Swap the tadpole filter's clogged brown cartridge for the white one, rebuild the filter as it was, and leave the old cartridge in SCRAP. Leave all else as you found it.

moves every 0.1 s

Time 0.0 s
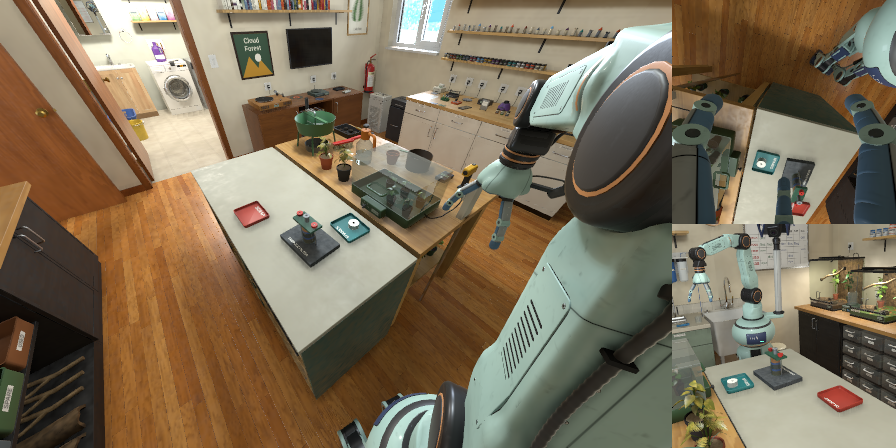C543 R590592353501600500408501460142t500418647i571541647m429541647e550511278

hold
B500500502
B500498508
B500497516
B499495523
B499494531
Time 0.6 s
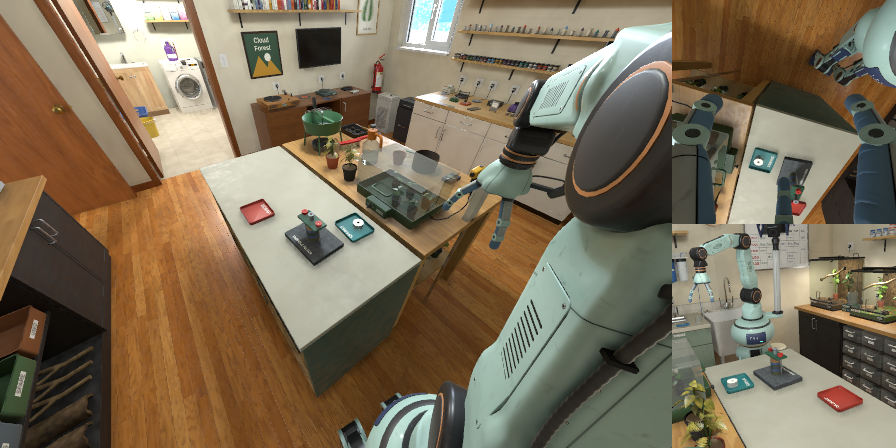C543 R590592353501600500408501460142t500418647i571541647m429541647e550511278

B499492539
B499491545
B499489552
B499488558
B499487563
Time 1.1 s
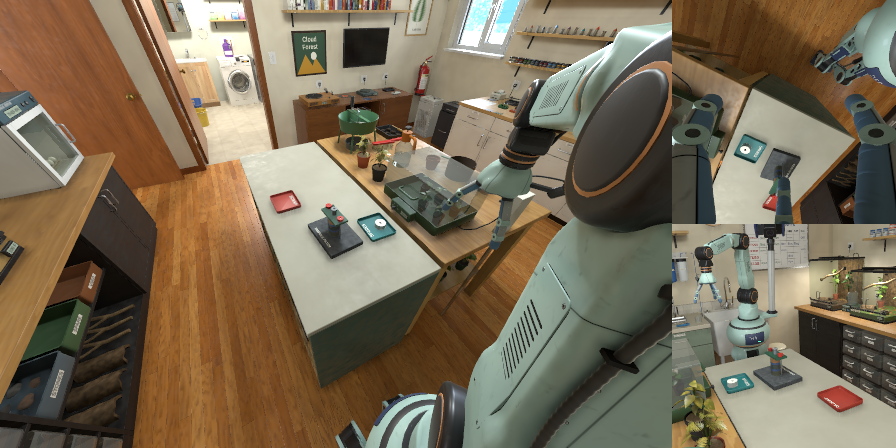C543 R590592353501600500408501460142t500418647i571541647m429541647e550511278

B499486568
B500485572
B500485575
B499484578
B499484580
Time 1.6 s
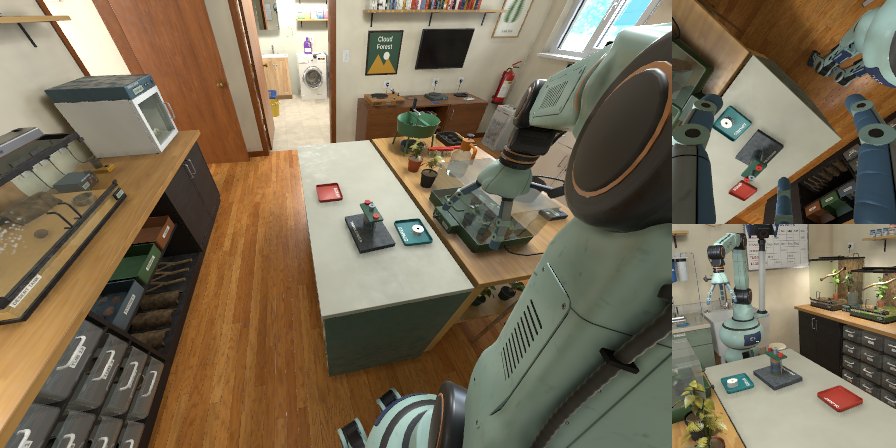C543 R590592353501600500408501460142t500418647i571541647m429541647e550511278

B499483582
B499483583
B499483582
B499483582
B499484580
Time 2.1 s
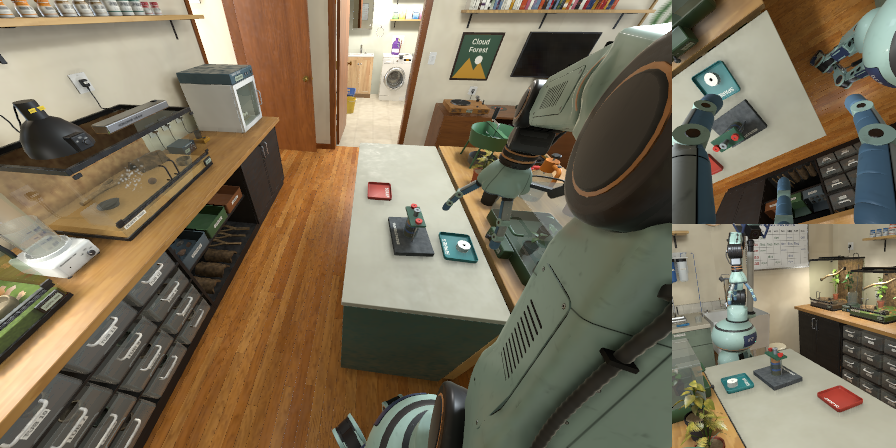C543 R590592353501600500408501460142t500418647i571541647m429541647e550511278

B499485577
B499485574
B499485572
B499486566
B499488561
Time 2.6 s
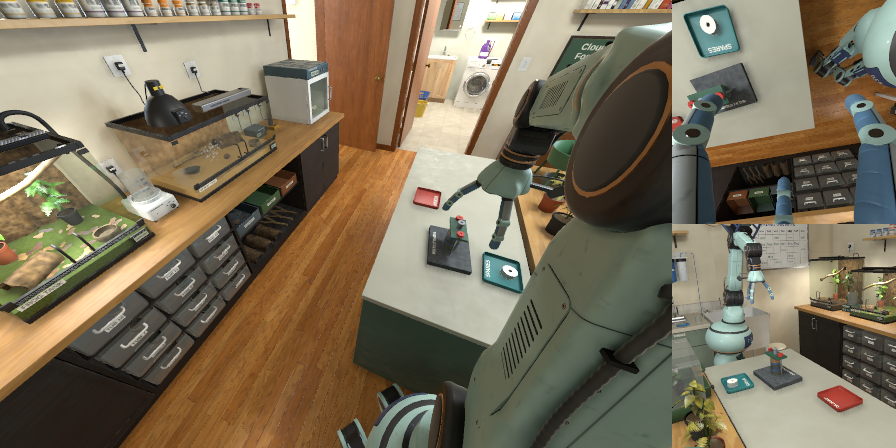C543 R590592353501600500408501460142t500418647i571541647m429541647e549511278

B500489555
B500490549
B499491543
B499493535
B499494528
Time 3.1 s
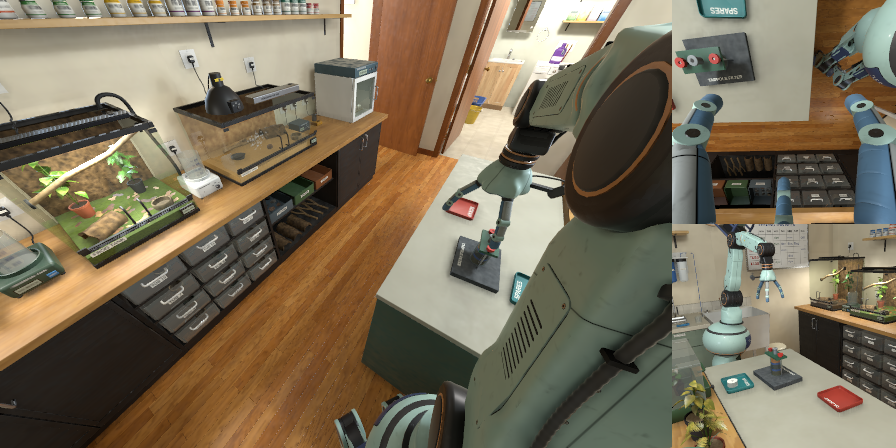C543 R590592353501600500408501460142t500418647i571541647m429541647e549511278

B499496521
B500497514
hold
hold
hold
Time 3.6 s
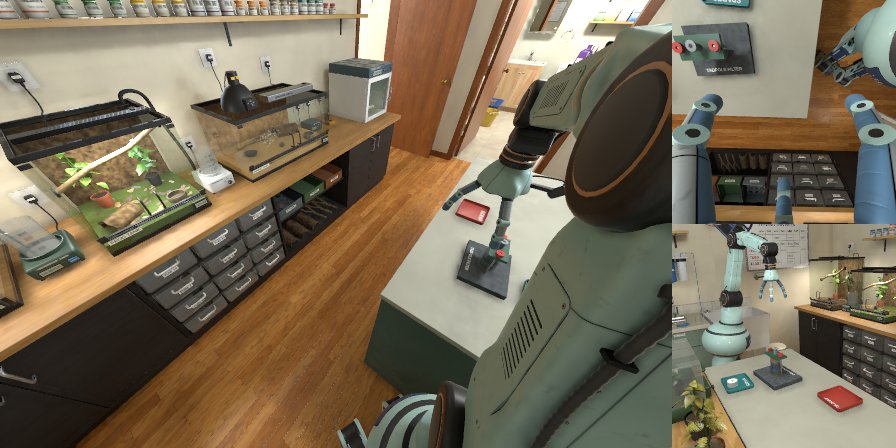C543 R590592353501600500408501460142t500418647i571541647m429541647e549511278

hold
hold
hold
hold
R506504503500503500500t500504500i496498500m504498500
R513509507500507500500t500512500i490494500m510494500
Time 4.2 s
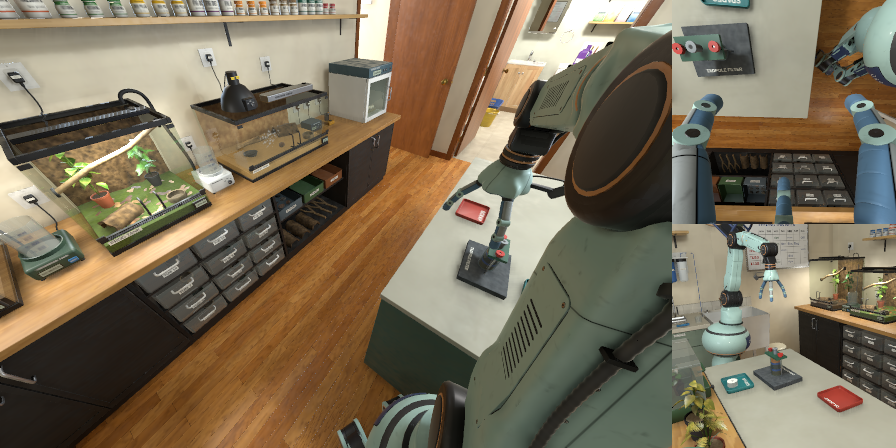C543 R591592354501600500408501462142t500419647i570540647m430540647e550512279

R518514511500512500500i490494500m510494500
R520516512500518500500t500510499i491495499m509495499
R521516512500525500500t500507500i491495500m509495500
R521516512500531500500t500505500i490495500m510495500
R522516512500538499500t500505500i490494500m510494500
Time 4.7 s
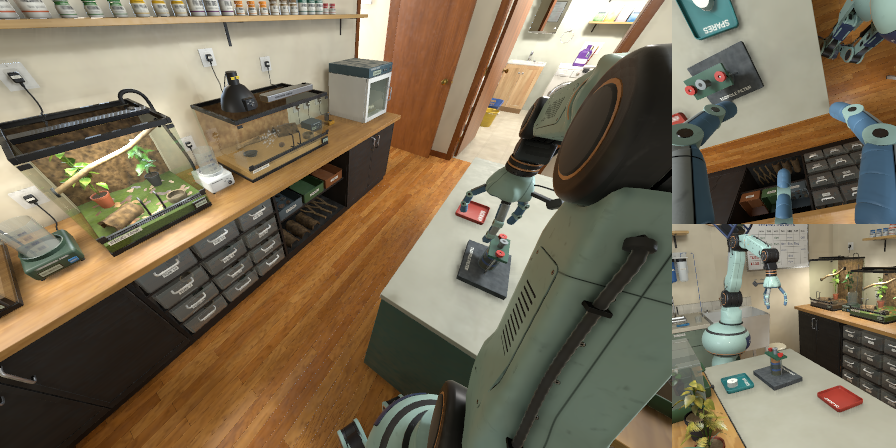C543 R602600360500600500400500500111t500435647i554531647m446531647e557515288

R522516512500543499500t500506500i490494500m510494500
R521516513500546500500t500508500i490494500m510494500
R521516513500548500500t500508500i490494500m510494500
R521516512500548499500t500508500i490494500m510494500
R521515512500548499500t500508500i490494500m510494500
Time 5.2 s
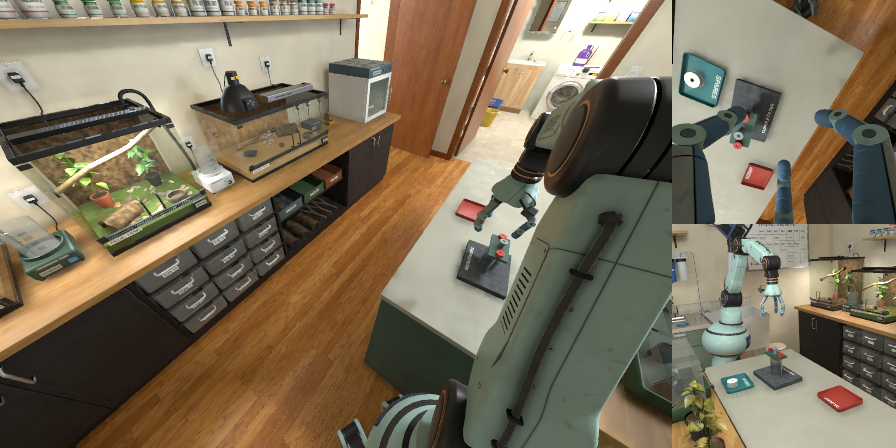C543 R614609367500600499435501576081t500445647i539523647m460523647e566522298

R521515512500548500500t500509500i489494500m511494500
R521516512500547500500t500510500i489494500m511494500
R522516512500548500500t500512500i489494500m511494500
R521516512500548499500t500512500i495497500m505497500
R521516512500547499500t500512500i496497500m504497500
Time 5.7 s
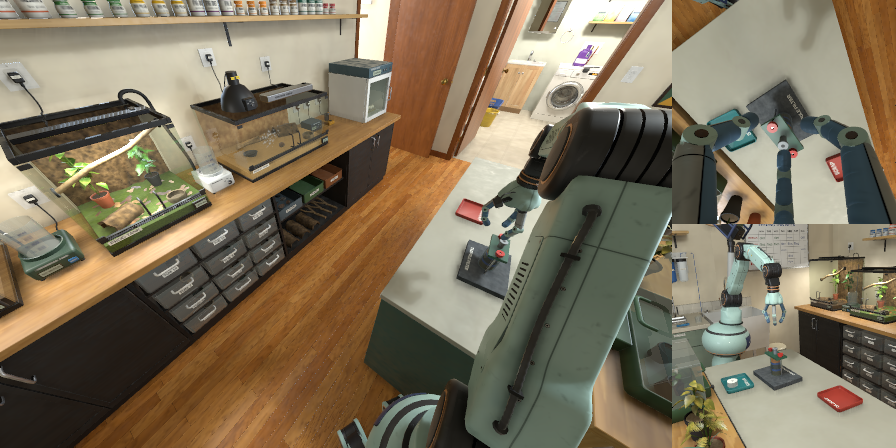C543 R625618373500600499521501598048t500461647i525515647m475515647e575530307

R521516512500545500500t500512500
R521516512500540500500t500508497i487492495m513492495
R521516513500535499500t500504500i499500500m501500500
R521516513500528499500t500502500
R521516512501522500500
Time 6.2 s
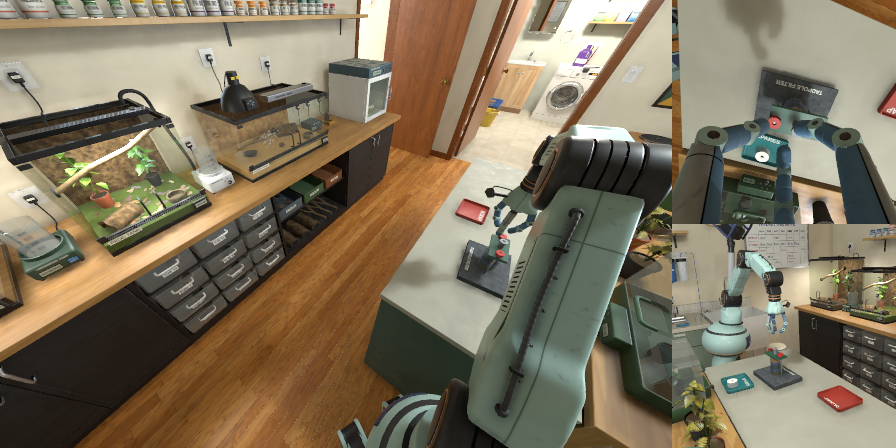C543 R637627380499600499580501561033t500473646i520512646m480512646e585541315

R519514510501514500500
R515510508500508499500
R508506505500504499500
hold
hold
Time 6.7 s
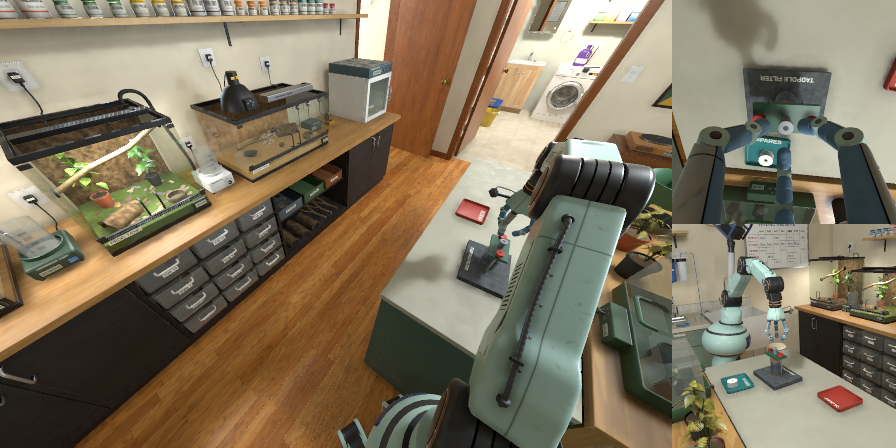C543 R644632383499600499588501547037t500474646i523513647m477513647e590549318

hold
R506504497500501500500
R511510495
R510516496500502500500
R506520498500503500500
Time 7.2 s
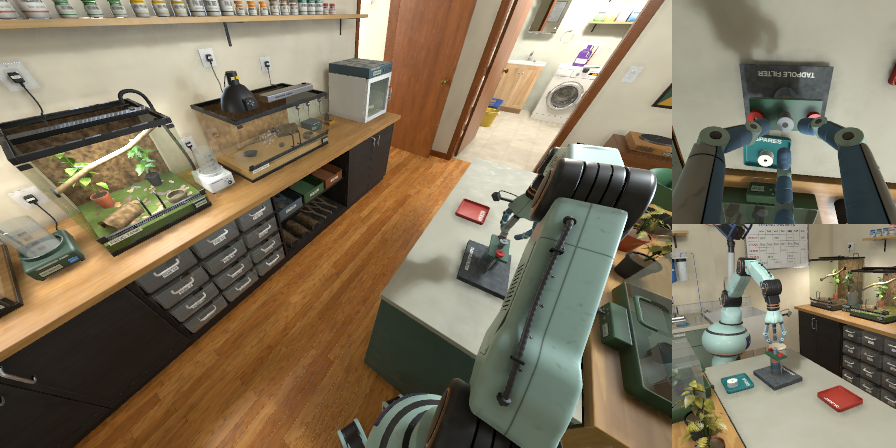C543 R647636382499600499589501546037t500474646i523513647m477513647e592551318

R502516499500503500500
R501512499
R500511499
R500513500
R500514501
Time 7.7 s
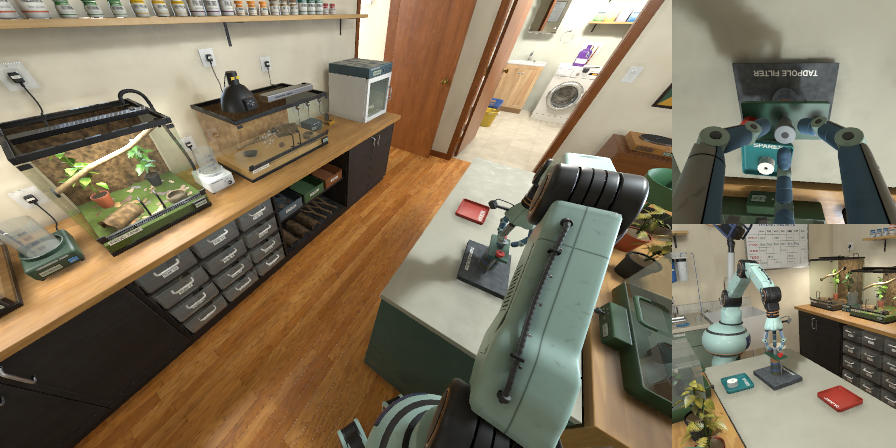C543 R647643381499600499590501544037t500474646i523513647m477513647e594553319

R500513500
R500508500
R500502500
hold
Rt500504501i495497500m505497500
hold
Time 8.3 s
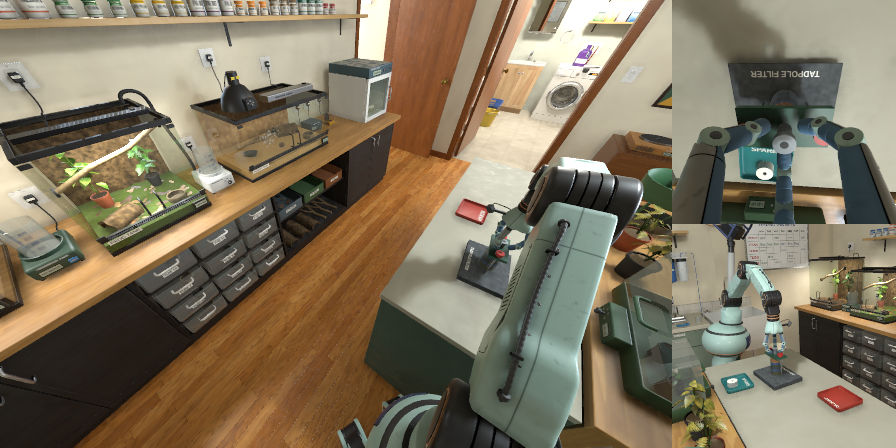C543 R647647381499600499590501544035t500474646i522513647m478513647e594554320

Rt500505500m505497500
Rt500506500i495497500m505497500
Rt500506500i495497500m505497500
Rt500506500i495497500m505497500
Rt500506500i495497500m505497500
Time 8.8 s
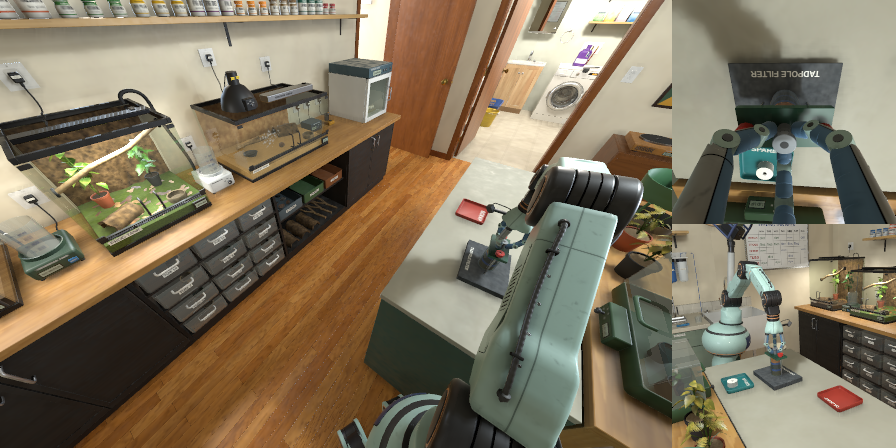C543 R647647381499600499590501544018t500483647i515509647m485509647e594554320

Rt500506499i499499499m501499499
Rt500504498i494497497m506497497
Rt500509495i487492492m514492492
Rt500515491i480488487m520488487
Rt500516491i479487486m521488486
Ri479488487
Rm520489487
Ri480488487
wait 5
R500498500
hold
hold
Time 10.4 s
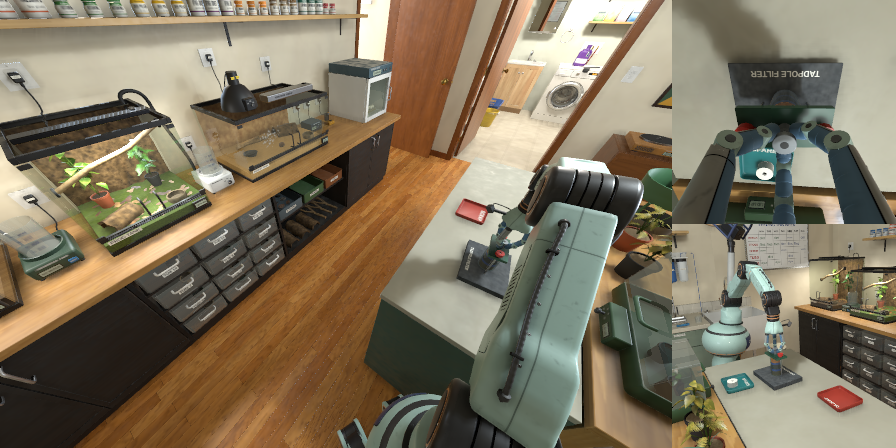C543 R647647381499600499590501544013t500486646i513508646m487507646e594554320

R500495500
R500491500
R500487500
R500487499m521490487
R500492500
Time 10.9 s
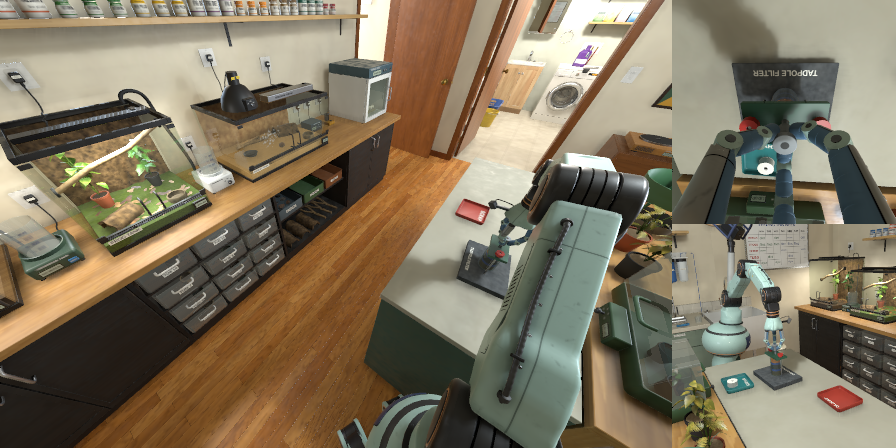C543 R648642381500600499590501544013t500486646i513508646m488507646e594553319

R500493500
R500495500
hold
hold
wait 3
R500501500
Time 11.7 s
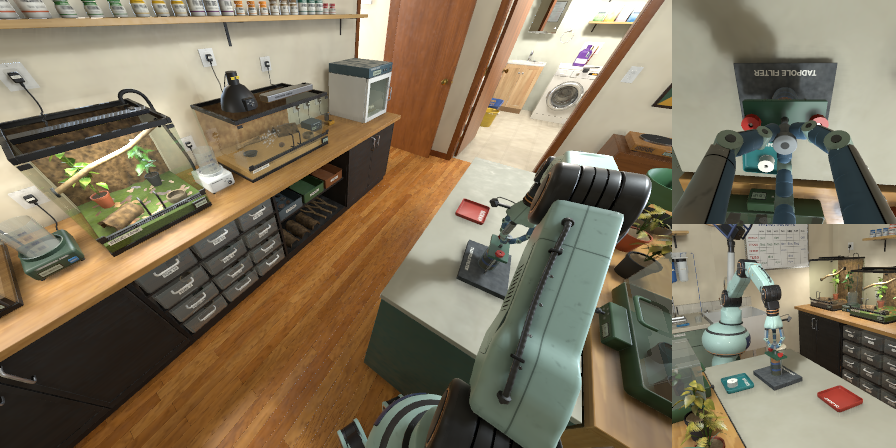C543 R647641381499600499590501544013t500486646i513508646m488508646e593552319

hold
hold
hold
R498493499500501500500i479489487
R495487498500502500500
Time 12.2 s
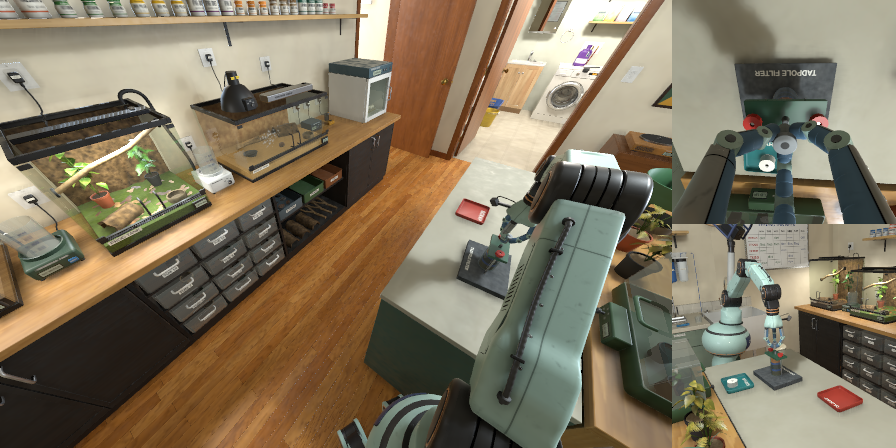C543 R647639381499600499590501543013t500486646i513508646m488508646e593552318

R487488494500505500500
R478495489500509500500
R469506485500513500500
R462516482500516500500
R460523481500518500500
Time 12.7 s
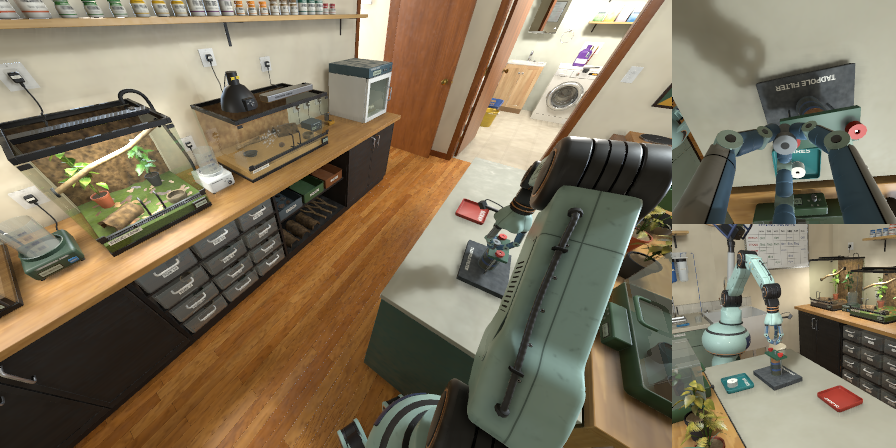C543 R631642374500600500598500521013t500487646i513508646m488508646e584540314

R462526481500519500500
R464529482499519500500
R465532483499519501500
R468535484500519501500
R470537485500518500500
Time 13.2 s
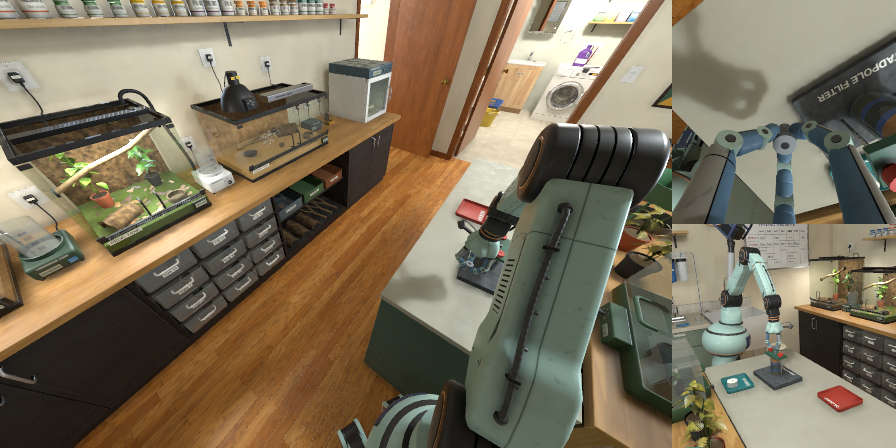C543 R612659365499600500599501485013t500487646i513508646m488508646e576536314

R474540487500515500500
R478540490500512500500
R486536493500508500500
R494529496500504500500
R499519499
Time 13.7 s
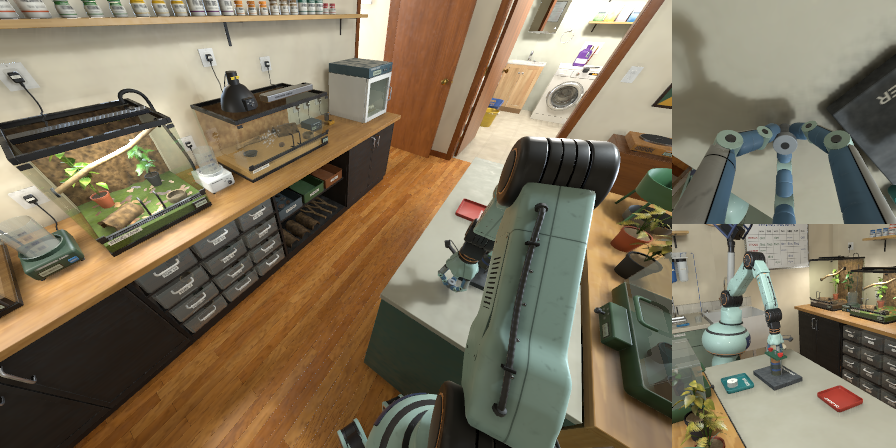C543 R604678361500600500595500469013t500487646i513508646m488508646e576542320

R499512500
hold
R500501500
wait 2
Rt500507497i489494495m511495495
Rt500501500i499500500m501500500
Rt500498500i502501500m498501500
Rt500496500i503502500m497502500
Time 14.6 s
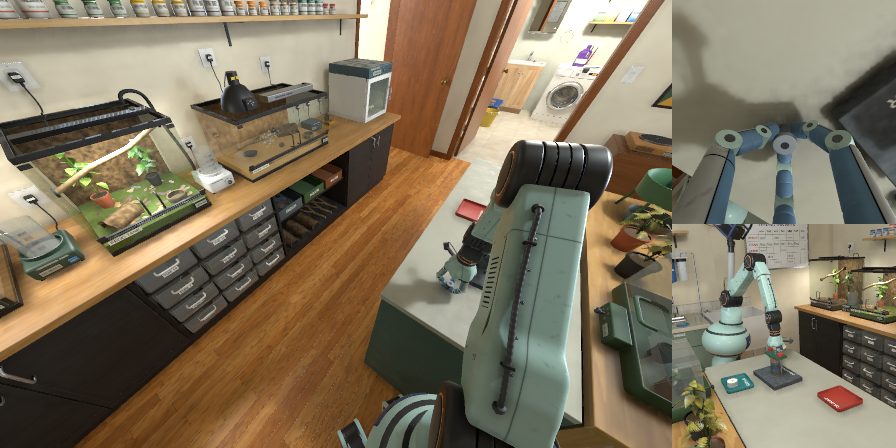C543 R604680361500600500595500469017t500485646i515509647m486509647e576544322

Rt500489499i509505499m491505499
Rt500488500i510505500m490505500
Rt500492500i507503500m493504500
Ri503501500
R500496500
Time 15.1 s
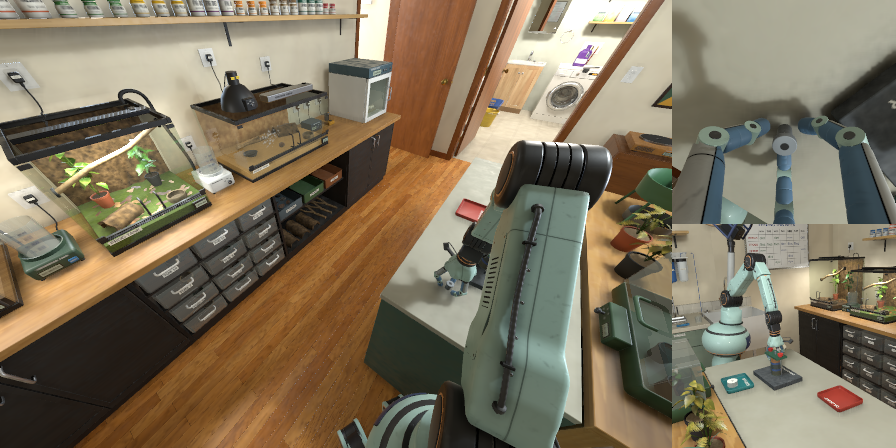C543 R604680361500600500595501470038t500473646i523513646m477514646e576544322

R500488500
R501477500
R501467500500501500500
R504460503500503500500t500502500i497499499m503498499
R510456507499506500500t500507498i491495497m509494497
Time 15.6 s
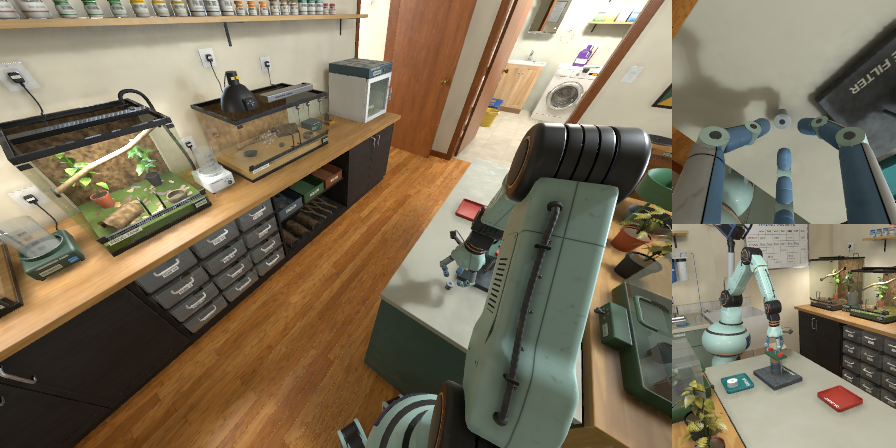C543 R605664362500600501594500467035t500474646i522513646m478513646e573536315

R518457511499510501500t500503499i496498499m504497499
R525460516500513501500t500508497i490494496m510494496
R532468519500516500500t500497502i504502502m496503502
R536474523500518500500t500496502
R539480525500519500500i507504503m493504503
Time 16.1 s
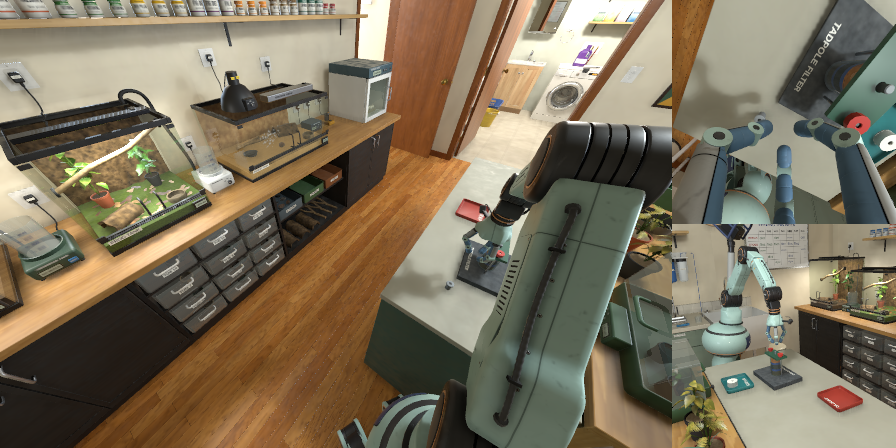C543 R622645372499600501581501441031t500476646i520511646m480512646e577535312

R541486526500519500500
R542490526500519499500
R543493526500518499500
R542496526500517500500
R540499526500515500500
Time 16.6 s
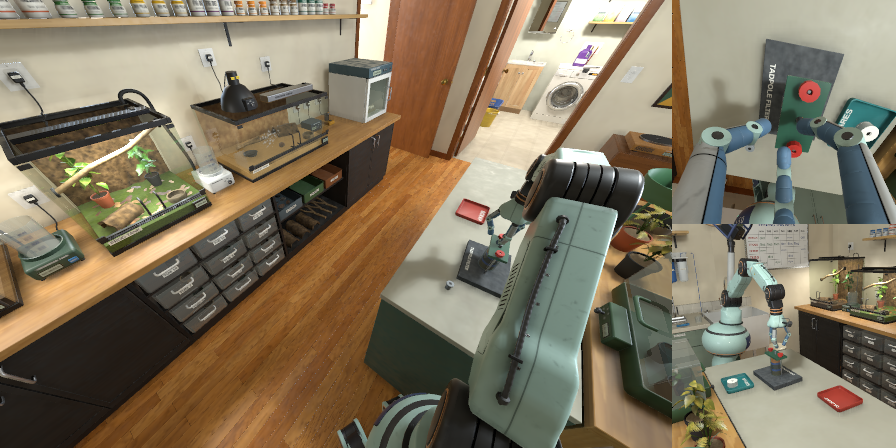C543 R645641385499600500556501417035t500475647i522512647m478512647e591551320

R534501522501511499500
R525501516501507499500
R515500510
hold
hold
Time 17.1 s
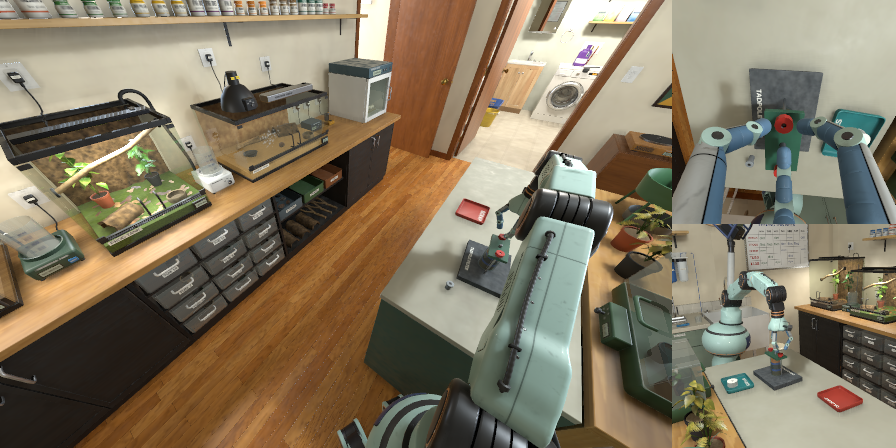C543 R654641391499600500549501413035t500475647i522512647m478512647e599568324

hold
R500500500
R500505500500501500500
R500512501
R500517501500501500500t500505500i496498500m505497500
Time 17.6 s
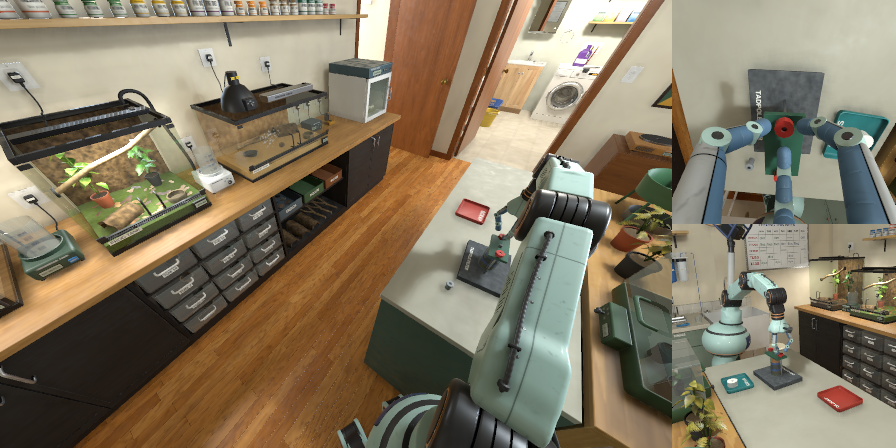C543 R654644391499600500548501412034t500475647i522512647m478512647e600568324

R500516501500503500500
R499511500500502500500t500505500i496498500
R500505500500498500500t500505500i496498500m505497500
Rt500505500i496498500m501500500
Rt500505500i496497500
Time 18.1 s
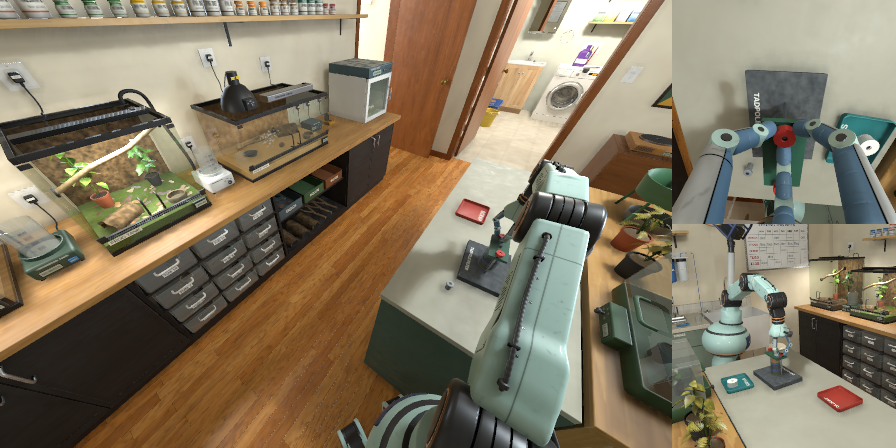C543 R654648391499600500548501412023t500482647i517510647m482510647e600570325

R500501500t500505497i493496496m509495495
R500501500t500510495i487492493m516491492
Rt500511494i486492492m517490491
R500500500500487500500m516491492
R500500500500466500500
R500500500501452500500m516493492
